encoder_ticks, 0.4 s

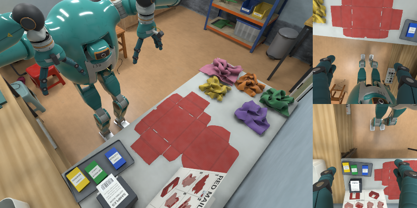R joints 103 89 -47 120 122 -110 -26, 342 -272 1154, 2 0 -100, 0 100 0, 126, tips 0 -75 146, 12 74 147, -12 74 147. L joints 115 51 -60 97 -71 107 -13, 430 76 1142, 2 0 -100, 0 -100 0, 126, tips 0 75 145, 12 -74 147, -12 -74 147. Torso joints 456. Base. Camera 913 -382 1633, -41 45 -79, 72 69 2
3223,3061,1508,3416,3431,797,1752,126,0,-75,146,12,74,147,-12,74,147,3357,2624,1366,3156,1244,3270,1903,126,0,75,145,12,-74,147,-12,-74,147,456,0,0,2048

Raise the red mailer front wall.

3158,3034,1538,3406,3412,791,1752,126,0,-75,146,12,74,147,-12,74,147,3316,2607,1371,3140,1229,3272,1891,126,0,75,145,12,-74,147,-12,-74,147,463,0,0,2048
